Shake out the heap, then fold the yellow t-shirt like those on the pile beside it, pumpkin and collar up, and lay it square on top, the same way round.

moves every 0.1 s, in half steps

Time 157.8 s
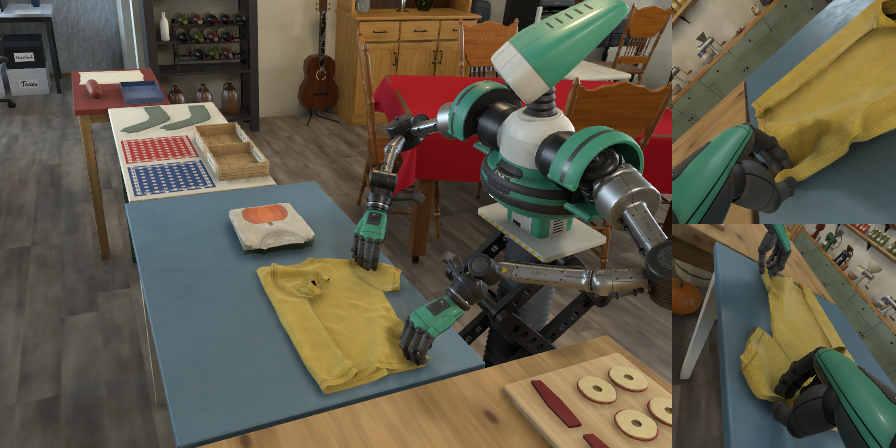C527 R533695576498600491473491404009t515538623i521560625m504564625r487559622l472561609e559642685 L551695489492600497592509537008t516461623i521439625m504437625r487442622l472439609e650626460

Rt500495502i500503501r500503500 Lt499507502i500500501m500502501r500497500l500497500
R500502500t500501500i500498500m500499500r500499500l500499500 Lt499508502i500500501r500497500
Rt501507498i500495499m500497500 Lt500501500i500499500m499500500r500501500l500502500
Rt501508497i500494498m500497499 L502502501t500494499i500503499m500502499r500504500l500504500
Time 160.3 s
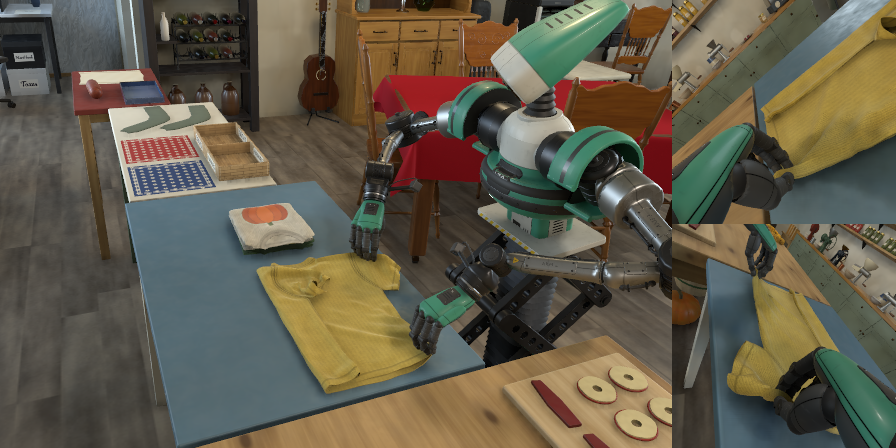C527 R532688576504599488471490405000t516544621i521558625m505560624r487556622l472558609e558639686 L554690490488599494592514538000t516455622i521441625m505442624r488444622l472442609e655623460

R498492501 L505496503501500502500
L502498501
hold
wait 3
R502502499
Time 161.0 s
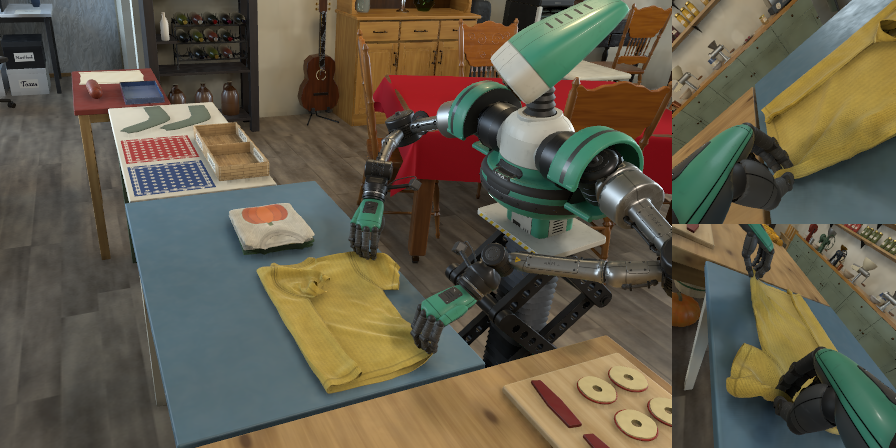C527 R532688576505599488470490405000t516544621i521558625m505560624r487556622l472558609e558638686 L555689490487599495591514538000t516455622i521441625m505442624r488444622l472442609e655622460

hold
hold
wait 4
R498492501499504496500 L498496499
R494486500496510491500 L497492497501500498500
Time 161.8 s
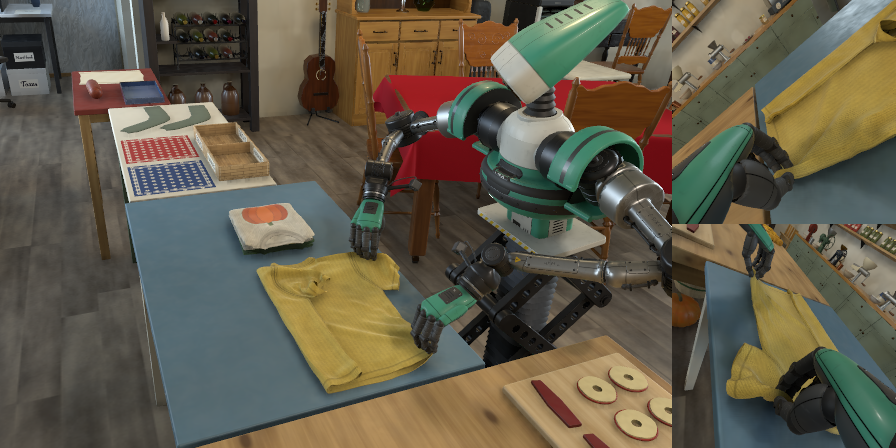C527 R532687576505599488469490405000t516544621i521558625m505560624r487556622l472558609e558638686 L555689490487599495591514538000t516455622i521441625m505442624r488444622l472442609e655622460

R489478499493514487500 L495490497502500493500
R487476497492518486500 L493488498502500493500
R484474496492520484500 L491488498502500493500
R482474496491520482500 L491486496502500493500
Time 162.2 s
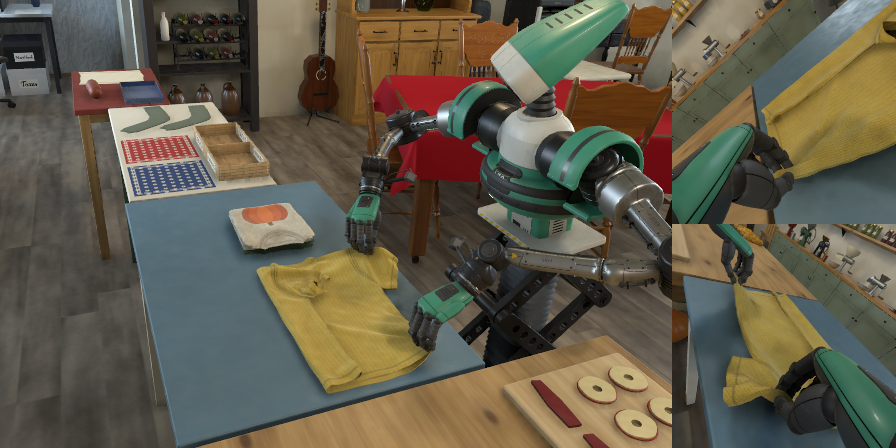C527 R530683575514597481457489410000t516544621i521558625m505560624r487556622l472558609e558637687 L554687490491600496592509538000t516455622i521441625m505442624r488444622l472442609e654622460

R480474495491520482500 L488486495502500493500
R478476495492520484500 L488488495502500493500
R478478493492520484500 L486490495502500491500
R475478492489522482500 L486490495504500491500
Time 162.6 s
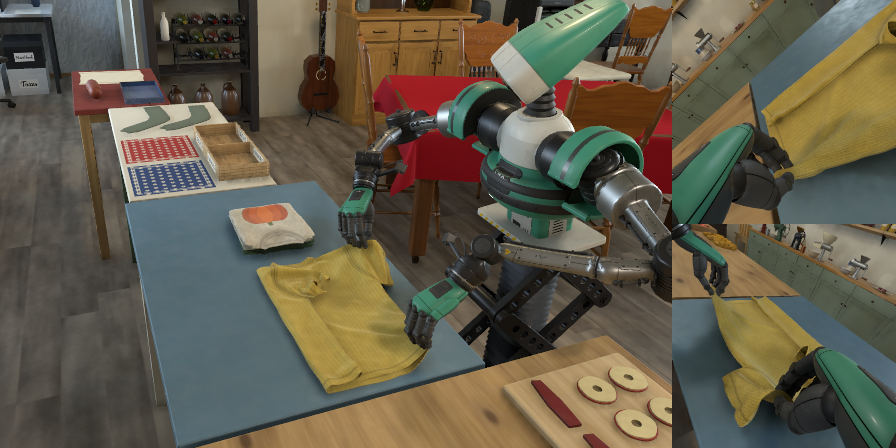C527 R526678573522594473443490418000t516544621i521558625m505560624r487556622l472558609e557637687 L551685489497600498592504538000t516455622i521441625m505442624r488444622l472442609e651623460

R473480493489522482500 L484490494504500493500
R473482493492520484500 L484490494502500493500
R471484491492520484500 L484494494502500493500
R469488492492520484500 L483494492502500493500
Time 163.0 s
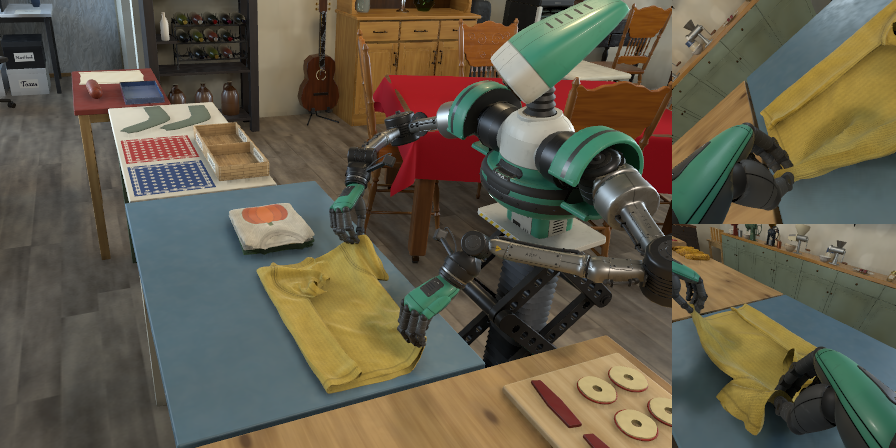C527 R521674571529588463431492428000t516544621i521558625m505560624r487556622l472558609e556638685 L548683488502600501592498538000t516455622i521441625m505442624r488444622l472442609e647624460

R469490492492520484500 L481494492502500493500
R468490490494520483500 L481496492502500493500
R466494488496524485500 L480498493504500493500
R465498486499524488500 L479500491504500491500
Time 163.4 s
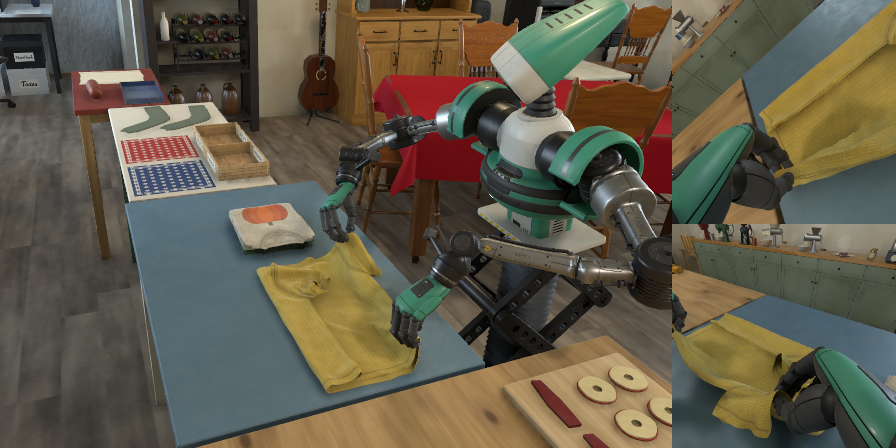C527 R514672569533583454420498440000t515544621i521558625m505560624r487556622l472558609e555641682 L545682486508600503592492538000t516456622i521441624m505442624r488444622l472442609e642625460

R463500487503524489500 L477500490504502491500
R463502487505524488500 L479502489504500491500
R465504486508526490500 L479504491502500493500
R467508486511524493500 L480506493502500493500
